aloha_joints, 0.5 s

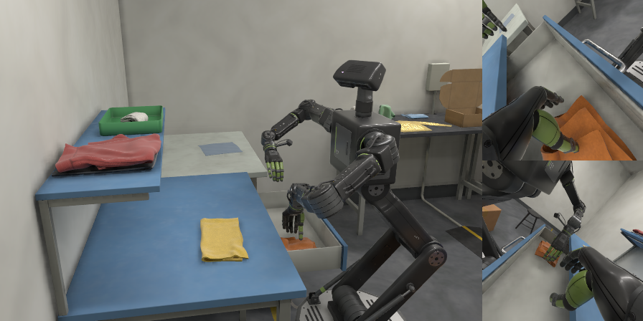R joints 117 87 -140 118 -36 52 89, 300 -242 882, -1 35 -94, 1 94 35, 56, tips 15 11 124, 21 83 125, 4 83 125, -13 83 121, -28 86 109. L joints 70 33 -108 121 58 -50 5, 282 31 742, 0 20 -98, 0 98 20, 85, tips 15 4 125, 21 -95 127, 4 -98 125, -12 -98 122, -28 -97 106. Torso joints 378. Base. Camera 725 1529 1574, -13 -94 -31, -99 15 -1
[1.227, 0.581, -1.877, 2.106, 1.013, -0.871, 0.086, 0.89, 0.015, 0.004, 0.125, 0.021, -0.095, 0.127, 0.004, -0.098, 0.125, -0.012, -0.098, 0.122, -0.028, -0.097, 0.106, 2.050, 1.520, -2.450, 2.061, -0.627, 0.911, 1.545, 0.59, 0.015, 0.011, 0.124, 0.021, 0.083, 0.125, 0.004, 0.083, 0.125, -0.013, 0.083, 0.121, -0.028, 0.086, 0.109, 0.378, 0.000, 0.000, 0.000]

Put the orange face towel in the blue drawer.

[1.211, 0.684, -1.896, 2.161, 0.979, -0.797, 0.050, 0.70, 0.015, -0.001, 0.125, 0.021, -0.094, 0.126, 0.004, -0.091, 0.125, -0.012, -0.092, 0.122, -0.027, -0.093, 0.108, 2.049, 1.520, -2.450, 2.060, -0.626, 0.911, 1.543, 0.59, 0.015, 0.011, 0.124, 0.021, 0.083, 0.125, 0.004, 0.082, 0.125, -0.013, 0.083, 0.121, -0.028, 0.085, 0.109, 0.379, 0.000, 0.000, 0.000]
